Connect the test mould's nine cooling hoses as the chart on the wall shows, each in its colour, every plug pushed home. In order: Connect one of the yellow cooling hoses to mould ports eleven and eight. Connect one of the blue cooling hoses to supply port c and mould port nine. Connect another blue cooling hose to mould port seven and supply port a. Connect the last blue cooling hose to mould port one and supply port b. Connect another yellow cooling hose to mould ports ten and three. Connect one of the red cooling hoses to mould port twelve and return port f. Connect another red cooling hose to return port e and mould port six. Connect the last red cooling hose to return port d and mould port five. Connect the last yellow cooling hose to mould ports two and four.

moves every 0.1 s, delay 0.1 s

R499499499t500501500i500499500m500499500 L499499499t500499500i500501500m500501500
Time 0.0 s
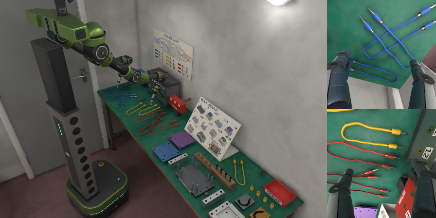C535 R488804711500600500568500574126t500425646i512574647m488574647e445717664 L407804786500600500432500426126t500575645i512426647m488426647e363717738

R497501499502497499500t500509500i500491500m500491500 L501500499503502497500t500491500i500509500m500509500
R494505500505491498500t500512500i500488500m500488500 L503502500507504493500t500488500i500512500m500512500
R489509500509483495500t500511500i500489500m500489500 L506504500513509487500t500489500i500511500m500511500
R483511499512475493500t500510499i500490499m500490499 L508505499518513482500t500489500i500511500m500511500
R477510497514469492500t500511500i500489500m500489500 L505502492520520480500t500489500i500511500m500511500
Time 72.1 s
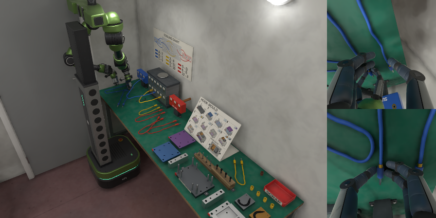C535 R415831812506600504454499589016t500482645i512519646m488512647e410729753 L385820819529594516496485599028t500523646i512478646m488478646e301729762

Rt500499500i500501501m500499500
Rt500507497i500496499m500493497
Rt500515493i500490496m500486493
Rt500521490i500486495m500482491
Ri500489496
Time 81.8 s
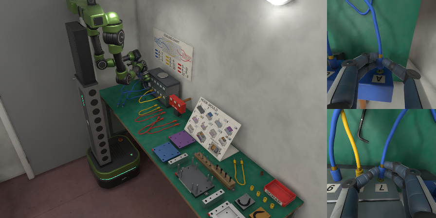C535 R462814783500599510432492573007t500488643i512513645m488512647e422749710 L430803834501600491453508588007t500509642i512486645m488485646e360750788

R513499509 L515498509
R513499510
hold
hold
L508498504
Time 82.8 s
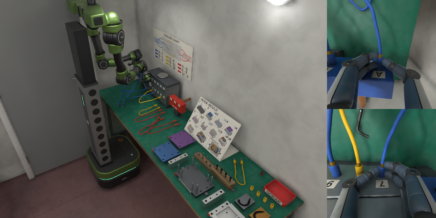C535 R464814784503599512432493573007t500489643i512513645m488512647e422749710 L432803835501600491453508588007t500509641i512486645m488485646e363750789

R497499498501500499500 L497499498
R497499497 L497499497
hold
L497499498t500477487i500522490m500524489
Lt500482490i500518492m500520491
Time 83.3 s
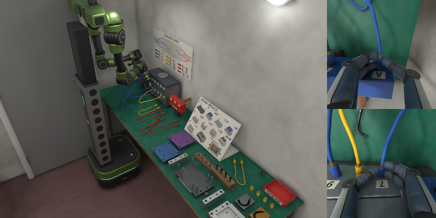C535 R464814784504599513432493573007t500488643i512513645m488512647e421749709 L432803835502600492453508588007t500509641i512486645m488485646e361750789

Lt500482491m500520492
Lt500479488i500520491m500522490
R499499499 Lt500476486i500523489m500525488
hold
hold
hold
R499499499
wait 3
Rt500528483
Rt500524486i500481490m500475486 Lt500480489i500519491m500522490
Rt500510496i500492497m500489494 Lt500493497i500508497m500510496
Rt500494502i500505501m500505499 Lt500509503i500496501m500497500
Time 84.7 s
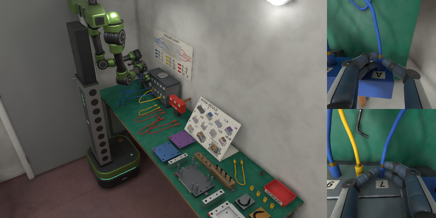C535 R464814784504599513432493573007t500488643i512513645m488512647e421749709 L432803835502600492452508588007t500509642i512486645m488485646e360750788

Rt500489502i500509501m500510499 Lt500514504i500492501m500494501
Rt500488503i500509501m500511500 Lt500515504i500491501m500493501
Rt500491502i500506501m500508500 L499500499t500509502i500494501
Rt500497501i500502500m500503500 Lt500502500i500498500m500498500
hold
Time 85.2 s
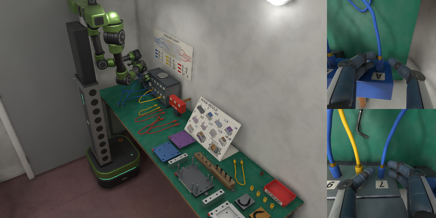C535 R464814784504599513432493573030t500476646i512522647m488523646e421749709 L431803835502600492452508588030t500524646i512478647m488478647e360750788

Rt500501500m500499500
hold
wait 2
R495493497 L497495498
R490484493 L494488496
R486476480501501501500 L488480491
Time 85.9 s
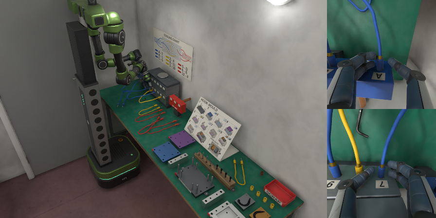C535 R464814784504599513432493573028t500477646i512522646m488522646e421749708 L431803835502600492453508588028t500524645i512478646m488478647e360750788

R486473464503503504500 L482474485500499499500
R489477446506506506500 L475475475500498497500
R494484433508509509500 L469480466500496494500
R497491427509510510500 L467488461499495493500
R499494427509510510500 L468493461499494492500
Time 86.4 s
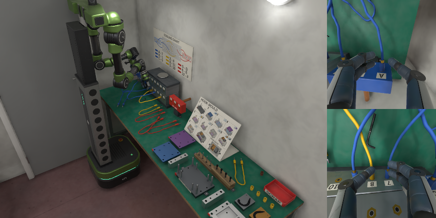C535 R460805771500598518436486575028t500477646i512522646m488522646e416750694 L425795829505600492451509587028t500523645i512478646m488478647e352750785

R500496436508509508500 L473495466499495493500
R500496449506507507500 L478497474499496495500
R499497466504505504500 L485498483499497496500
R499498481
L496499496500499499500
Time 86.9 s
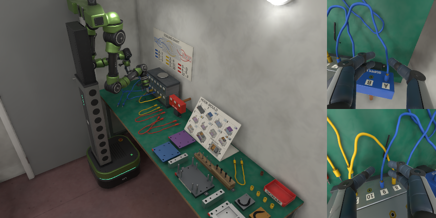C535 R460804748491595528447471580028t500477646i512522646m488522646e404748678 L415793817514599492447514584028t500523645i512478646m488478647e336748780

R500500497
hold
hold
hold
R499497500 L499497500
R499490500e501491501 L499490500e501491500
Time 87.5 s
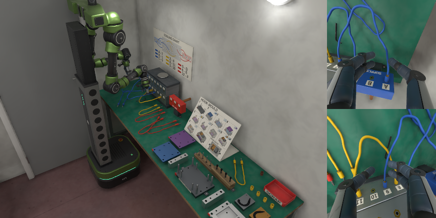C535 R460804746491595529448471580028t500477646i512522646m488522646e402748676 L415793816515599492446515583028t500523645i512478646m488478647e335748780

R499480500e501482501 L500481500e501482500
R500473500e501474501 L500473500e500474500
R499472499e500471501 L500473499e500471500
R499478499e500476501 L499478499e500475500
hold
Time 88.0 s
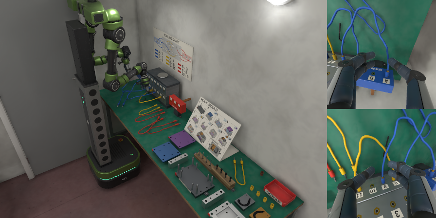C535 R460797746491595529448471580028t500477646i512522646m488522646e402742676 L415786816515599492446515583028t500523645i512478646m488478647e335742780

hold
hold
hold
hold
B494497500
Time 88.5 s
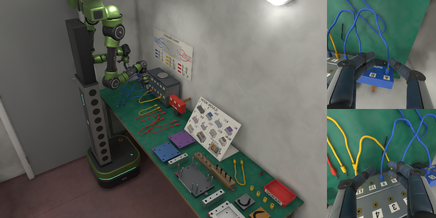C535 R460794746491595529448471580028t500477646i512522646m488522646e402738676 L415783816515599492446515583028t500523645i512478646m488478647e335738780

B483490499
R499499498500500500500 B469482498
B458476498
B450473498
L498497495 B449471498
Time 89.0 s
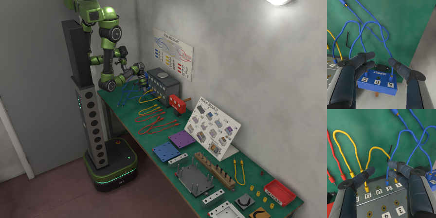C535 R453794733491595528448471581028t500477646i512522646m488522646e396738665 L408783803514599492447515583028t500523645i512478646m488478647e328738769

B453473498
B462478499
B474486499
hold
hold
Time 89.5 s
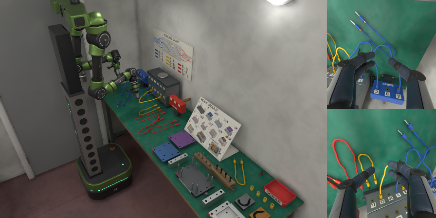C535 R442793711492595529449471581028t500477646i512522646m488522646e384738643 L397782781515599493447514584028t500523645i512478646m488478647e318738747

hold
R500500502
hold
hold
R496500498500503500500 L496499495500494500500
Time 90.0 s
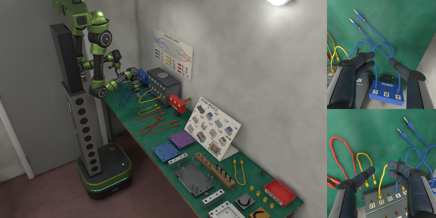C535 R442794713491595529449471581028t500477646i512522646m488522646e384738643 L398783783514599492447515584028t500523645i512478646m488478647e318738747

R496502502499506500500 L497502496500487499500
R495504506499510500500 L496505496499477497500
R493506508498513500500 L495508495499471494500
R491507508498517500500 L492509493498466491500
R488508508497520500500 L490509491498464488500
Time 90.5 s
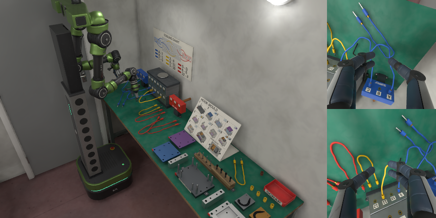C535 R441795714494596528457472586028t500477646i512522646m488522646e385738643 L397784781519598495430517570028t500523645i512478646m488478647e317738747

R487508509497522500500 L490508490497462487500
R486509509498523500500 L490508490497461487500
R487509510500522500500 L491508491496459488500
R487509511502522499500 L491509491495458489500
R487509511504522499500 L491509491494457491500
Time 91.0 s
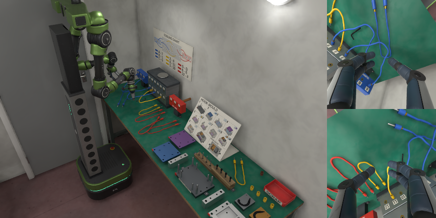C535 R436798717503596527483474595028t500477646i512522646m488522646e388739645 L394787778535593506410533527028t500523645i512478646m488478647e309735744

R486509510504522499500 L491509491494456492500
R486510509504523499500 L491508490494455494500
R486510510504523500500 L492508490494454496500
R486510510504524501500 L493508490493454498500
R487509511503524501500 L493509491492454500500
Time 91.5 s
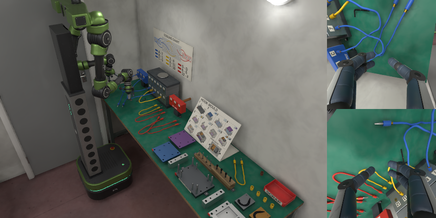C535 R431802722512595529511470595028t500477646i512522646m488522646e390739644 L391791775536591521413541471028t500523645i512478646m488478647e304733743

R487509511502525502500 L493509491492455502500
R487509511501525502500 L494508491492455504500
R487509511500526503500 L494508491492456506500
R487509511499526504500 L494508492491457508500
R487509511498526505500 L494508492491459509500
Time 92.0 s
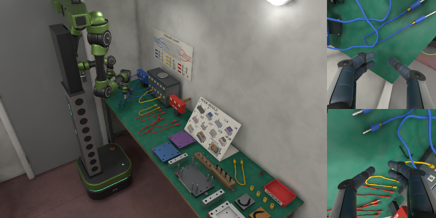C535 R427806726520595526542468585028t500477646i512522646m488522646e392739646 L389794771518594528444533424028t500523645i512478646m488478647e306734743

R487510511498525506500 L494508492491460510500
R487509512497525506500 L494508492493460507500
R487509512496525507500 L493508492496459504500
R487509512494524508500 L493509491498458502500
R487509511493524508500 L492509491500458501500
